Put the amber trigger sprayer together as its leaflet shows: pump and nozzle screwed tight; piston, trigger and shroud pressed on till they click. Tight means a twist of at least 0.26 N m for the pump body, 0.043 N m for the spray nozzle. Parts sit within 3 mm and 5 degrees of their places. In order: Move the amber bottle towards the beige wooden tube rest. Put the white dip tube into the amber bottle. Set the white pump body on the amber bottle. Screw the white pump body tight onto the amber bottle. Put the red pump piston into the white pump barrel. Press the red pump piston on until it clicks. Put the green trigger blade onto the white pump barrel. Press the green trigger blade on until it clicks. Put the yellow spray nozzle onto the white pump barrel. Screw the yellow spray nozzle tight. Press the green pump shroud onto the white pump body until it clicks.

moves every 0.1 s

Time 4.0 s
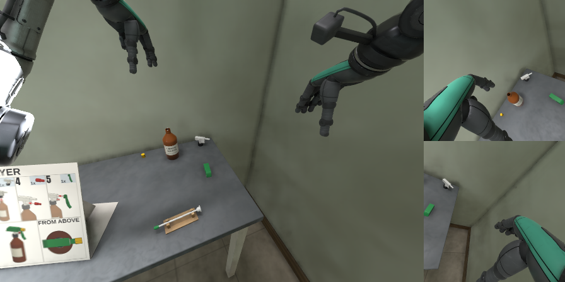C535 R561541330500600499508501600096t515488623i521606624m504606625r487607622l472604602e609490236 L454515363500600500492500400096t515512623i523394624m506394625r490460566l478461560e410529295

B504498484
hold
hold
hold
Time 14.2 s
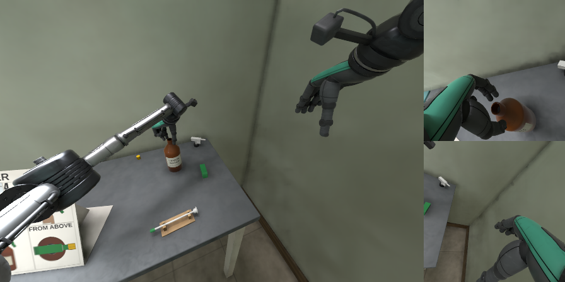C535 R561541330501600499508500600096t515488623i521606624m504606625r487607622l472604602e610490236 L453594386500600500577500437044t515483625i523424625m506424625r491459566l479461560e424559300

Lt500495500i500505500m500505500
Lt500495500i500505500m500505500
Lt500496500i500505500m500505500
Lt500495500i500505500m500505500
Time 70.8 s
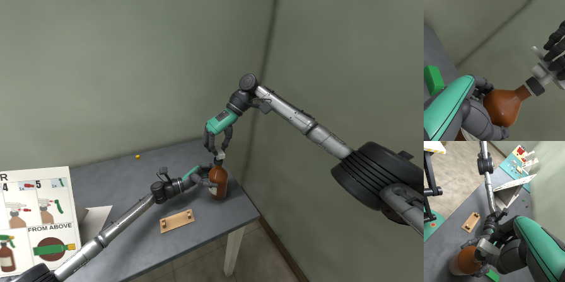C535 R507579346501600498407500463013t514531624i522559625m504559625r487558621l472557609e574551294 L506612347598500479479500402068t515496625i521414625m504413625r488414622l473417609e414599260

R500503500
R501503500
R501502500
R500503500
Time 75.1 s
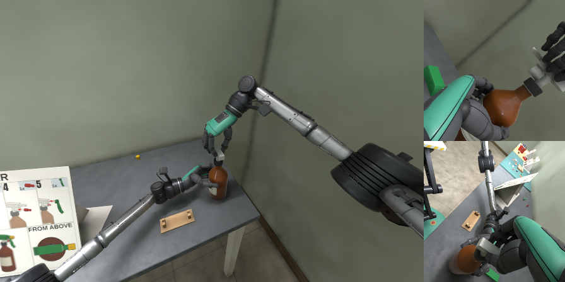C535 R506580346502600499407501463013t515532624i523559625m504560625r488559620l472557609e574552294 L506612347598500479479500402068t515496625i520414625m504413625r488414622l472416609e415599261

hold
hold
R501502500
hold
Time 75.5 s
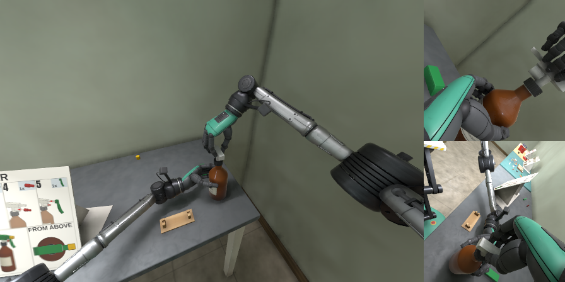C535 R506580346502600499407501463013t515532624i523559625m504560625r488559619l472557609e574552294 L506612347598500479479500402068t515496625i520414625m504413625r488414622l472417609e415599261

R501502501
R502501502t504535484i497480491
R503501502
R502500501
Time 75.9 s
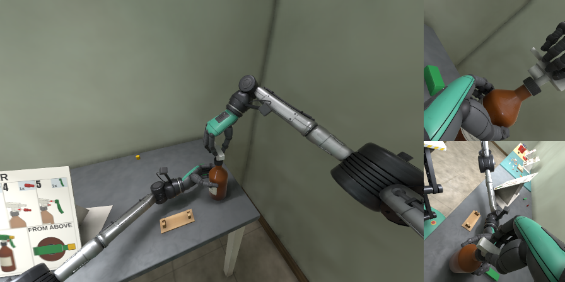C535 R507581346502600499407501463013t516532624i520560625m504559625r488558619l472557609e574551294 L506612347598500479479500402068t515496625i520414625m504413625r488414622l472417609e415599260

R502499500
hold
R500500499
R499502499
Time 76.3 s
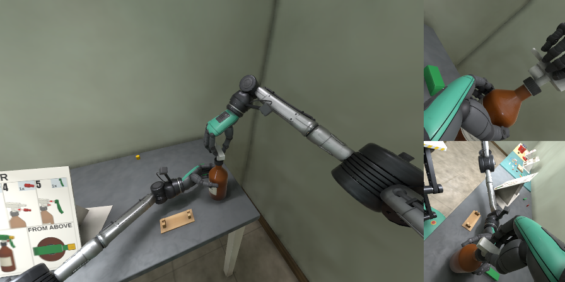C535 R507580346501600499407501463013t516532624i520560625m504559625r488557619l472557609e574552294 L506612347598500479479500402068t515496625i520414625m504413625r488414622l472417609e414599260

R500503500
hold
R500502500
R500502500
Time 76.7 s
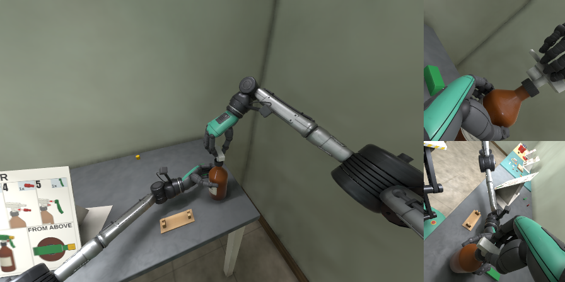C535 R507582346502600499407501463013t516532624i520560625m504559625r488557619l472557609e574552294 L506612347598500479479500402068t515496625i520414625m504413625r488414622l472417609e414599260

R500502500
R500502500t502534484i500478490m500494497r501496498
R500503500
hold
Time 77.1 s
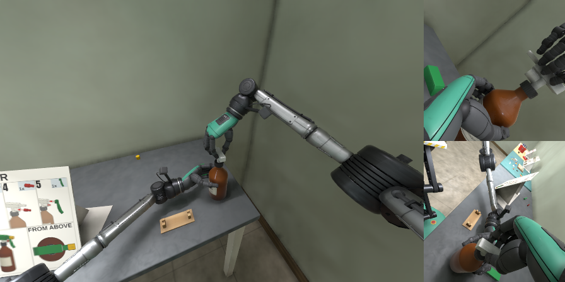C535 R507583346501600499407501463013t516531624i525559625m504559625r489559619l472557609e574553294 L506611347598500479479500402068t515496625i521414625m504413625r488414622l472417609e415599260

R500502500i495481492m500494498r500495498
R500503499
hold
R501503500i499479491
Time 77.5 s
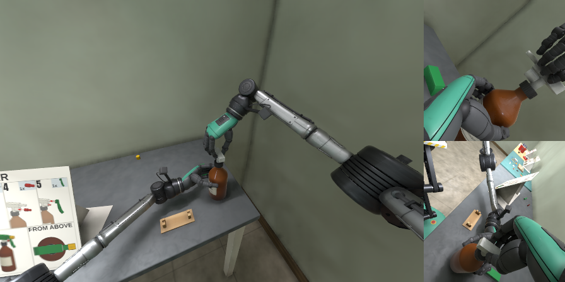C535 R507583346501600499407501463013t515532624i520560625m504560625r488559619l472557609e574553294 L506612347598500479479500402068t515496625i521414625m504413625r488414622l472417609e415599261

hold
R501503501499500499500
hold
hold
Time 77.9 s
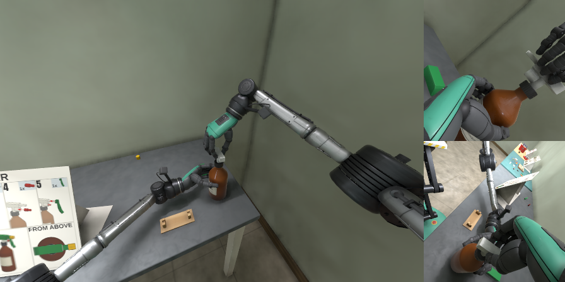C535 R507583346502600499407501463013t515532624i522560625m504560625r488559619l472557609e574553294 L506612347598500480480500402068t515496625i520414625m504413625r488414622l472417609e415599261

R501502500
R501502500
hold
R500500500
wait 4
R500500500500512500500
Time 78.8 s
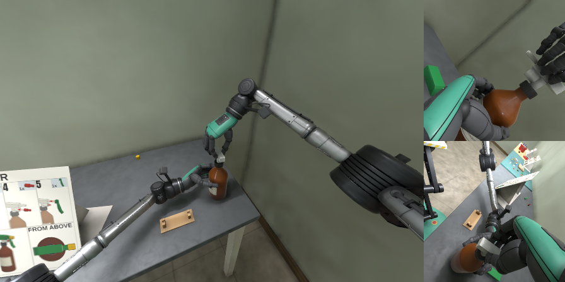C535 R507583346502600499407502463013t515532624i522560625m504560625r488559619l472557609e574553294 L506612347598500479479500402068t515496625i521414625m504413625r488414622l472417609e414599260

R500500501500525500500
R501500501500537500500
R501500501500544500500
R501501501500549500500
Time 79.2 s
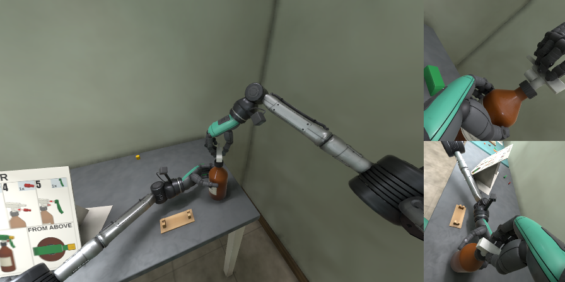C535 R507583347502600498400502509013t515532624i522560625m504560625r488559619l472557609e584556289 L506612347598500479479500402068t515496625i520413625m504413625r488414622l472417609e414599260

R501501501500550500500t504534485m500492497
R500501501501550501500
R500501501501550500500
R501501501500550500500
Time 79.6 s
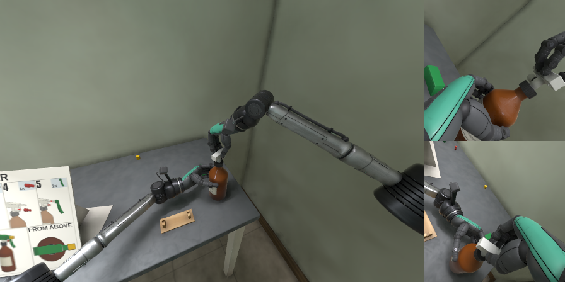C535 R507583347500600499430501571013t515532624i522560625m503560625r488559619l472557609e592556286 L506612347598500479479500402068t515496625i520413625m504413625r488414622l472417609e414599261

R501501501500550500500e492494506
R501501501500550500500
R501501501500550500500
R501501501500550500500
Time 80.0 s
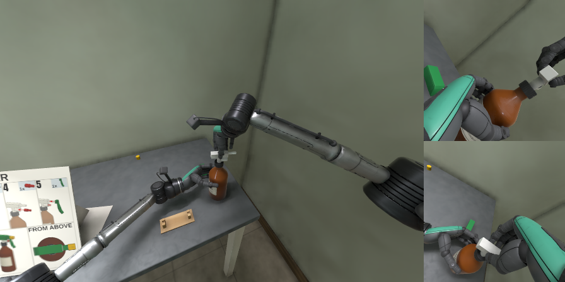C535 R507583347498600499492501600013t515532624i522560625m503560625r488559619l472557609e586555289 L506612347598500479479500402068t515496625i520413625m504413625r488414622l472417609e415599261

R501501501500550499500
R501501500499550499500e461491515
R500501499499549499500e463475515 Lt500460493m500513498r501506500l499503500
R501501499500542499500e471467512
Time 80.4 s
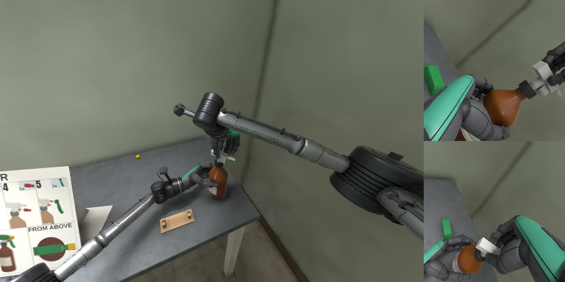C535 R508582347498600501558501581013t515532624i522560625m503560625r488559619l472557609e572551295 L506612347598500479479500402068t516496625i520413625m504413625r488414622l472417609e415599261

R501500500500533498500e477464508
R502500500499520499500
Re493489502
hold
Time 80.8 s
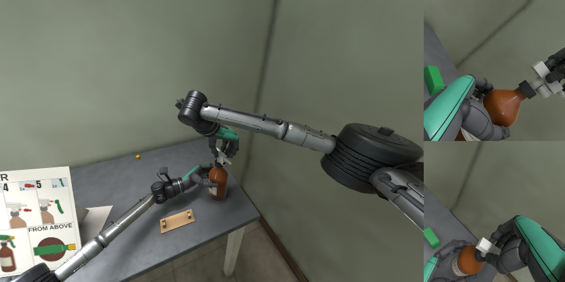C535 R508582347499600502580500559013t515532624i522560625m503560625r488559619l472557609e566542297 L506612347598500479479500402068t516496625i520413625m504413625r488414622l472417609e415599261

Ri498478490r500496499
Rt503527490i498483493m501494497r500497499
Rt501509497i499494498m500498499r500499500
Rt500499500i500501500m500501500r500501500l500501500 Lt499460493i501524498l501502501
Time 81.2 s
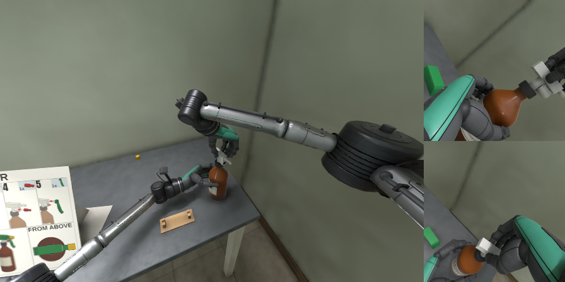C535 R508582347499600501580500559014t515530624i521560626m503560625r488559620l472557609e566541297 L506611347598500479479500402068t516496625i520413625m504413625r488414622l472417609e415599261

Rt500499500i501501500m500501500l500502500
Rt500499500i500502500m500502500r500502500l500503500 Lt498460493l501504501
Rt500499500i500503500m500503500r500503500l500503500 Ll500502500
Rt500496499i500506500m500506500r500507500l500507500
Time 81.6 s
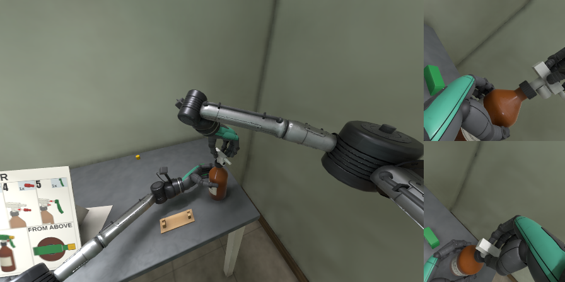C535 R508582347499600501580500559021t515527625i522563626m503563625r488562620l472560609e565541297 L506612347598500479479500402068t515496625i521414626m504413625r488414622l473417609e414599261

Rt500495499i500507500m500507500r500509501l501510500
Rt500496500r500506501l500509500
R500500500t500499500i499502500m501502500r500502501l500506500
R500498500t500501500
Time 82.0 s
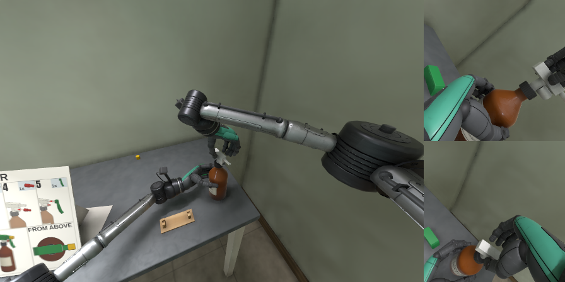C535 R508583347499600501580500559030t515523624i521569626m504569625r488569621l472571609e565541297 L506612347598500479479500402068t515496624i522414626m504413625r488414622l472417609e414599260

R500489500t500502500e501489500
R500480500500499500500e501479500
R500483500500492500500e508474498
R500492500500482500500e515473496
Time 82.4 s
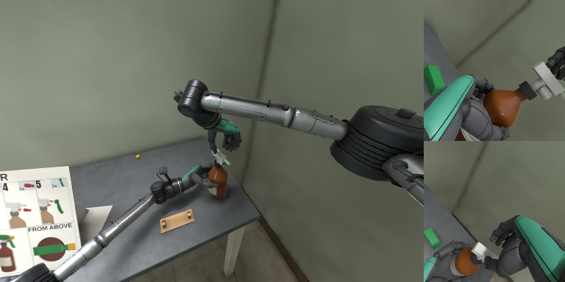C535 R508577348499600501576500565029t515525624i521569626m504569625r488569621l472571609e567534297 L506612347598500479479500402068t514496624i522414626m504413625r488414622l472417609e415599260

R501499500501466500500e531480492
R501500500501452500500 Lt501459493i499523497l500503501
R501500499500444499500
R501499499501442499500
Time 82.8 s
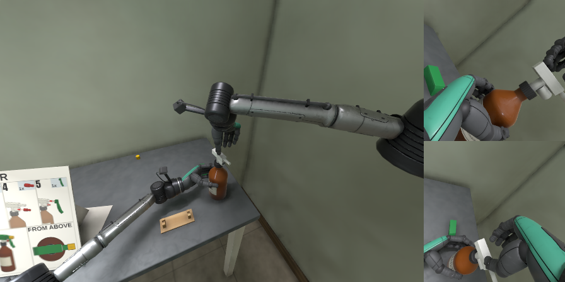C535 R508577347500600501518499598029t515525624i521569626m504569625r488569621l472571609e581530292 L506611347598500479479500402068t514496624i521414625m504413625r488414622l472417610e414599260

R500500500501442500500 Ll500501500
R500499500501443501500
R500499500500445500500e526510485
R500499501501446500500
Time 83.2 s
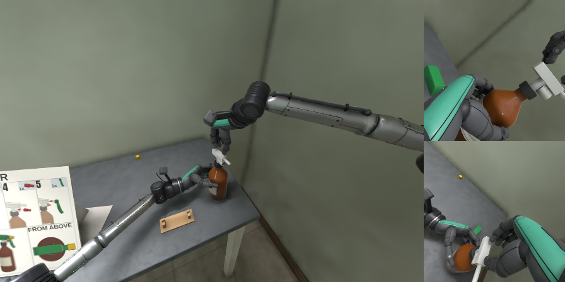C535 R508577347501600500443500582029t515525624i521569626m504569625r488569621l472571609e595535286 L506612347598500479479500402068t514496624i521414625m504413625r488414622l472416609e414599260

R500499501501447501500
R500500501500448501500
R500500501500446500500
R500500501500444500500
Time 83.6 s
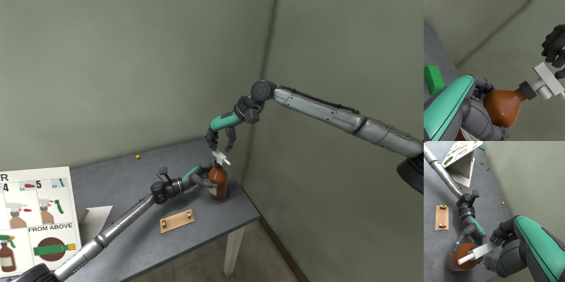C535 R508578347501600501402501521029t515525624i521569626m504569625r488569621l472571609e593541287 L506612347598500479479500402068t514496624i521414625m504413625r488414622l472416609e414599260

R500500500500442500500e461505519
R499500499500442500500
R499499499500451500500
R499500499500466500500e462493512
